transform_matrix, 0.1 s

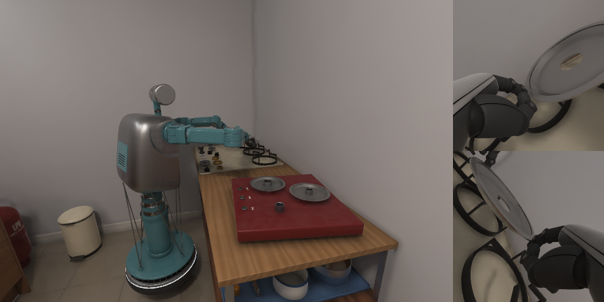R 627 -295 117, 37 -9 -92, 90 26 34, 0, tips 32 78 95, 28 109 121, 5 40 64. L 665 -66 124, 15 -10 -98, -96 21 -17, 0, tips 33 -78 95, 29 -110 121, 5 -40 64. Base. Camera -402 -1226 529, 62 73 -29, 75 -66 -5
right matrix: -0.211 0.903 0.374 0.627 0.961 0.262 -0.089 -0.295 -0.179 0.341 -0.923 0.117; gripper: 0.000; thumb: 0.032 0.078 0.095; index: 0.028 0.109 0.121; middle: 0.005 0.040 0.064
left matrix: -0.220 -0.963 0.153 0.665 -0.973 0.206 -0.104 -0.066 0.069 -0.172 -0.983 0.124; gripper: 0.000; thumb: 0.033 -0.078 0.095; index: 0.029 -0.110 0.121; middle: 0.005 -0.040 0.064
base: 0.000 0.000 0.000

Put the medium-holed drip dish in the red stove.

right matrix: -0.220 0.901 0.375 0.613 0.959 0.270 -0.086 -0.341 -0.179 0.341 -0.923 0.118; index: 0.033 0.114 0.119
left matrix: -0.245 -0.958 0.150 0.650 -0.967 0.231 -0.108 -0.120 0.069 -0.172 -0.983 0.124; index: 0.034 -0.110 0.120
